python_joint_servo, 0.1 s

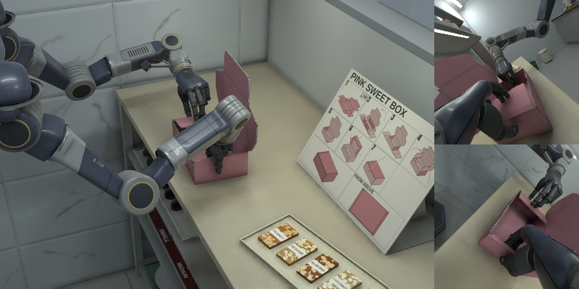R joints 12 51 -30 61 53 -92 -69, 568 -88 40, 5 -9 -99, 5 100 -9, 3, tips 16 37 123, 22 56 125, 4 55 122, -11 43 56, -22 42 51. L joints 24 54 -29 47 86 -92 -83, 584 125 85, 2 -44 -90, -7 90 -44, 55, tips 15 -12 124, 24 -84 126, 6 -81 124, -10 -40 66, -21 -39 59. Torso joints 603. Base. Camera 45 -1352 984, 32 78 -54, 92 -38 0
right.servo_j([0.206, 0.882, -0.523, 1.058, 0.928, -1.605, -1.200])
right.gripper.move(0.003)
right.move_thumb(0.016, 0.037, 0.123)
right.move_index(0.022, 0.056, 0.125)
right.move_middle(0.004, 0.055, 0.122)
right.move_ring(-0.011, 0.043, 0.056)
right.move_little(-0.022, 0.042, 0.051)
left.servo_j([0.411, 0.938, -0.508, 0.817, 1.503, -1.605, -1.452])
left.gripper.move(0.055)
left.move_thumb(0.015, -0.012, 0.124)
left.move_index(0.024, -0.084, 0.126)
left.move_middle(0.006, -0.081, 0.124)
left.move_ring(-0.010, -0.040, 0.066)
left.move_little(-0.021, -0.039, 0.059)
torso.move(0.603)
base.move(0.000, 0.000, 0.000)

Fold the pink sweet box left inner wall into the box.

right.servo_j([0.204, 0.879, -0.526, 1.053, 0.925, -1.600, -1.202])
right.gripper.move(0.000)
right.move_thumb(0.020, 0.076, 0.100)
right.move_index(0.019, 0.034, 0.114)
right.move_middle(0.005, 0.042, 0.115)
right.move_ring(-0.010, 0.043, 0.056)
left.servo_j([0.364, 1.000, -0.568, 0.781, 1.434, -1.621, -1.466])
left.move_thumb(0.015, -0.013, 0.124)
left.move_index(0.024, -0.082, 0.126)
left.move_middle(0.006, -0.081, 0.126)
left.move_ring(-0.010, -0.040, 0.065)
left.move_little(-0.022, -0.039, 0.059)
